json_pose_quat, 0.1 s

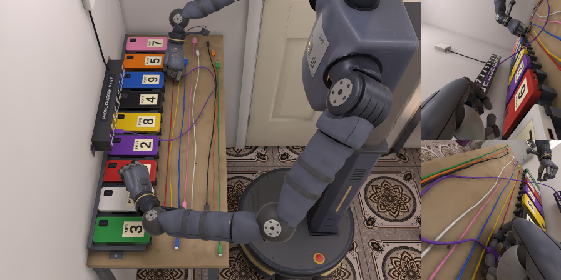R 534 -293 -3, 21 1 -98, -6 100 0, 2, tips 18 34 106, 19 57 107, 7 45 64, -9 41 57, -21 40 52. L 631 195 80, 64 -42 -64, 2 85 -53, 1, tips 17 -35 106, 18 -58 108, 6 -43 74, -10 -40 66, -21 -39 59. Base. Camera 368 805 1144, 2 -58 -82, -100 -3 0
{"right": {"position": [0.534, -0.293, -0.003], "rotation": [0.104, -0.032, 0.994, 0.004], "gripper": 0.002, "thumb": [0.018, 0.034, 0.106], "index": [0.019, 0.057, 0.107], "middle": [0.007, 0.045, 0.064], "ring": [-0.009, 0.041, 0.057], "little": [-0.021, 0.040, 0.052]}, "left": {"position": [0.631, 0.195, 0.080], "rotation": [0.332, -0.086, 0.902, -0.264], "gripper": 0.001, "thumb": [0.017, -0.035, 0.106], "index": [0.018, -0.058, 0.108], "middle": [0.006, -0.043, 0.074], "ring": [-0.010, -0.040, 0.066], "little": [-0.021, -0.039, 0.059]}, "base": [0.000, 0.000, 0.000]}

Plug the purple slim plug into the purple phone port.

{"right": {"position": [0.534, -0.293, -0.004], "rotation": [0.104, -0.033, 0.994, 0.004], "gripper": 0.000, "thumb": [0.018, 0.045, 0.101], "index": [0.021, 0.047, 0.102], "middle": [0.007, 0.045, 0.063], "ring": [-0.010, 0.042, 0.057], "little": [-0.021, 0.041, 0.052]}, "left": {"gripper": 0.000, "middle": [0.006, -0.044, 0.074]}}
